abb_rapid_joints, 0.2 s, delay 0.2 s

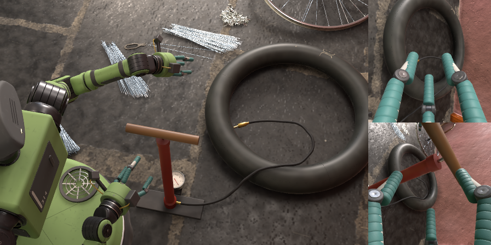R joints 49 35 -73 137 -147 35 -65, 338 124 529, 22 95 -23, 2 24 97, 78. L joints -21 33 41 117 18 -68 -60, 379 608 401, 56 56 -61, 44 43 79, 38. Torso joints 222. Camera 652 -548 2007, -13 50 -86, 98 20 -2
T_ROB_R: MoveAbsJ [48.9,34.8,-73.2,137.0,-147.3,34.7,-64.6], vmax, fine, tool0;
T_ROB_R: g_MoveTo 78.5;
T_ROB_L: MoveAbsJ [-21.4,33.5,40.7,117.3,18.1,-68.3,-60.4], vmax, fine, tool0;
T_ROB_L: g_MoveTo 37.9;
Set_torso [222.1];

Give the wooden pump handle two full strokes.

T_ROB_R: MoveAbsJ [49.3,35.7,-73.1,137.2,-146.5,34.0,-64.9], vmax, fine, tool0;
T_ROB_L: MoveAbsJ [-21.3,33.5,40.7,117.3,18.0,-68.3,-60.3], vmax, fine, tool0;
